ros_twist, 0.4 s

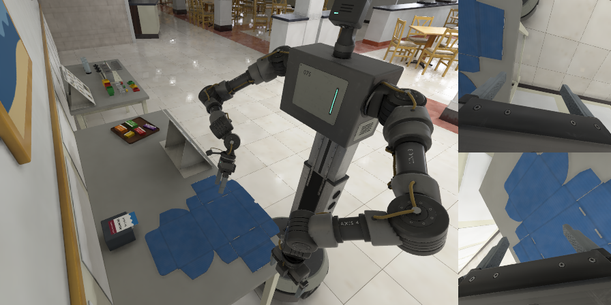R 481 -123 982, 48 26 -84, -33 -83 -45, 110. L 492 324 954, 0 0 -100, 0 100 0, 110. Base. Camera 866 530 1764, -44 -66 -62, -84 54 3

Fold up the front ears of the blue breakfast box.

right_twist: {linear: {x: -0.244, y: -0.216, z: -0.091}, angular: {x: -0.58, y: 0.48, z: 0.71}}
right_gripper: {position: 0.110}
left_twist: {linear: {x: 0.000, y: 0.000, z: 0.000}, angular: {x: 0.00, y: 0.00, z: 0.00}}
left_gripper: {position: 0.110}
cmd_vel: {linear: {x: 0.000, y: 0.000}, angular: {z: 0.000}}
